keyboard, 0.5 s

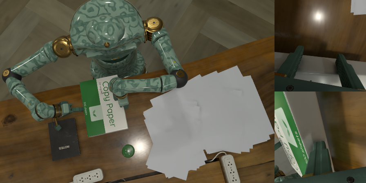R -307 1209 181, 75 64 16, -63 77 -12, 0. L -71 1211 225, 9 98 -15, 19 -16 -97, 60. Camera 1286, 0 97 23, 100 0 0

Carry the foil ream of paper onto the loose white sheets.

R> d12 L> d8 f1 s2
